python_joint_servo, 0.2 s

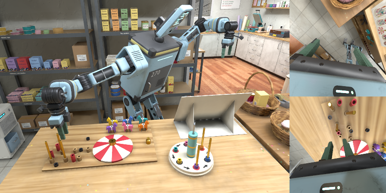R joints -27 69 75 67 -111 106 89, 179 -801 187, 0 2 -100, -73 69 1, 32. L joints 8 124 26 102 123 -90 24, 422 418 380, 0 0 -100, 0 -100 0, 110. Torso joints 437. Base. Camera 966 -1044 727, -63 64 -44, 72 69 -2
right.servo_j([-0.474, 1.199, 1.312, 1.172, -1.936, 1.844, 1.545])
right.gripper.move(0.032)
left.servo_j([0.140, 2.157, 0.447, 1.787, 2.149, -1.565, 0.426])
left.gripper.move(0.110)
torso.move(0.437)
base.move(0.000, 0.000, 0.000)

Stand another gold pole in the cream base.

right.servo_j([-0.490, 1.195, 1.313, 1.097, -1.965, 1.802, 1.448])
left.servo_j([0.138, 2.158, 0.448, 1.786, 2.150, -1.565, 0.425])
